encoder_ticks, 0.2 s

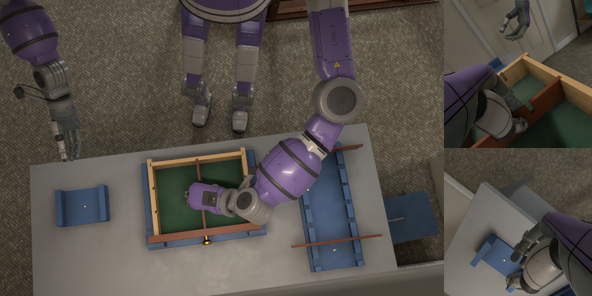R joints 34 74 -56 110 28 -31 -138, 468 -334 111, 94 27 -20, -17 -15 -97, 16, tips 15 31 125, 22 62 125, 4 62 125, -12 63 122. L joints 79 25 -89 58 125 -56 -73, 499 34 87, -12 -14 -98, -4 99 -14, 0, tips 16 -41 123, 19 -58 126, 4 -54 125, -13 -50 122. Torso joints 517. Base. Camera 622 112 1193, -22 -4 -98, -16 99 0
2432,2894,1412,3298,2366,1698,478,16,15,31,125,22,62,125,4,62,125,-12,63,122,2949,2332,1032,2707,3467,1415,1212,0,16,-41,123,19,-58,126,4,-54,125,-13,-50,122,517,0,0,2048

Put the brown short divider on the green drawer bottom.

2432,2894,1412,3298,2366,1699,478,16,15,31,125,22,63,125,4,62,125,-12,63,122,2941,2324,1035,2690,3466,1414,1201,0,14,-58,116,20,-47,123,5,-47,121,-13,-49,121,517,0,0,2048
